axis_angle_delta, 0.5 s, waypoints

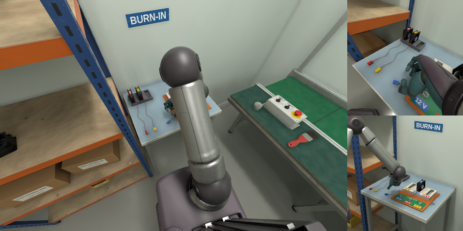R 491 30 65, -24 39 -89, 86 51 0, 14, tips 17 26 106, 17 67 107, 6 44 74, -10 40 66, -21 39 59. Base. Camera 13 135 707, 57 -15 -80, -26 -97 0

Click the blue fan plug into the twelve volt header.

position: -1.5 1.2 -4.6; rotation: -0.29 0.13 0.95 0.9; gripper: 1.5; thumb: 0.0 0.0 0.0; index: 0.0 0.0 0.0; middle: 0.0 0.0 0.0; ring: 0.0 0.0 0.0; little: 0.0 0.0 0.0
base: 0.0 0.0 0.0
